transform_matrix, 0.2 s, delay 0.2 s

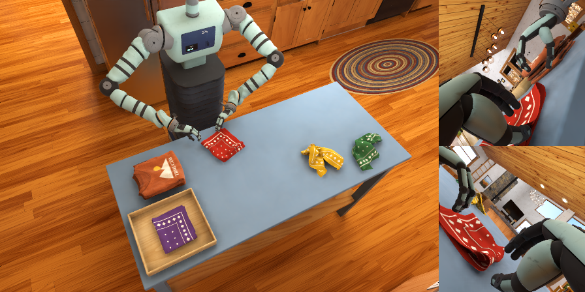R 480 -192 890, 46 41 -79, 59 52 62, 32, tips 12 18 104, 18 62 105, 4 62 106. L 456 -51 867, 42 -52 -74, -47 58 -67, 24, tips 13 -21 104, 18 -58 105, 3 -58 105. Base. Camera 1304 -494 2098, -50 27 -82, 43 90 3
right matrix: -0.659 0.593 0.462 0.480 0.752 0.519 0.406 -0.192 0.001 0.615 -0.788 0.890; gripper: 0.032; thumb: 0.012 0.018 0.104; index: 0.018 0.062 0.105; middle: 0.004 0.062 0.106
left matrix: -0.775 -0.470 0.423 0.456 -0.632 0.577 -0.517 -0.051 0.000 -0.668 -0.744 0.867; gripper: 0.024; thumb: 0.013 -0.021 0.104; index: 0.018 -0.058 0.105; middle: 0.003 -0.058 0.105
base: 0.000 0.000 0.000

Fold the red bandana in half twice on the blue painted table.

right matrix: -0.659 0.593 0.463 0.480 0.752 0.519 0.406 -0.192 0.001 0.615 -0.788 0.890; thumb: 0.013 0.018 0.104; middle: 0.004 0.062 0.105
left matrix: -0.775 -0.471 0.423 0.454 -0.633 0.577 -0.517 -0.047 0.000 -0.668 -0.744 0.863; gripper: 0.013; thumb: 0.013 -0.025 0.104; index: 0.018 -0.050 0.105; middle: 0.003 -0.050 0.105
